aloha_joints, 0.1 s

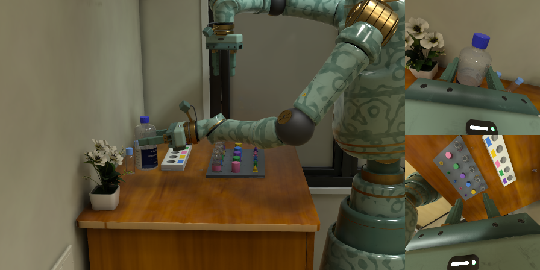R joints 109 17 -96 87 -113 106 136, 503 -43 301, 0 0 -100, 98 -19 0, 46. L joints 41 28 -53 81 -28 -58 -72, 675 245 144, 97 18 -13, 19 -98 0, 59. Torso joints 312. Base. Camera 143 1578 520, 25 -93 -25, -97 -26 -2
[0.709, 0.494, -0.931, 1.416, -0.486, -1.004, -1.261, 0.53, 1.909, 0.288, -1.679, 1.510, -1.968, 1.853, 2.378, 0.42, 0.312, 0.000, 0.000, 0.000]

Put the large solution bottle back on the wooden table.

[0.772, 0.420, -0.962, 1.182, -0.611, -0.883, -1.159, 0.49, 1.908, 0.289, -1.679, 1.510, -1.968, 1.853, 2.378, 0.42, 0.312, 0.000, 0.000, 0.000]
